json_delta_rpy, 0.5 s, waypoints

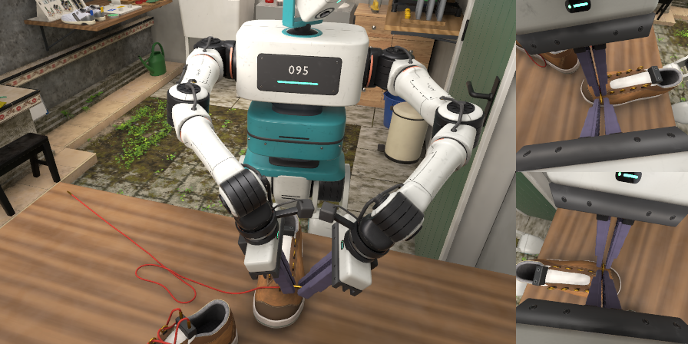R 570 21 82, -17 31 -94, 98 1 -17, 4. L 570 57 79, -15 -48 -87, -98 -1 18, 10. Base. Camera 1118 31 695, -83 -11 -54, -14 99 1

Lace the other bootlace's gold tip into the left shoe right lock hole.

{"right": {"position": {"x": -0.5, "y": -0.5, "z": 9.0}, "grip": 0.00}, "left": {"position": {"x": -0.4, "y": 3.8, "z": 9.8}}, "base": {"forward": -0.1, "left": 0.0, "turn_left": 0.0}}
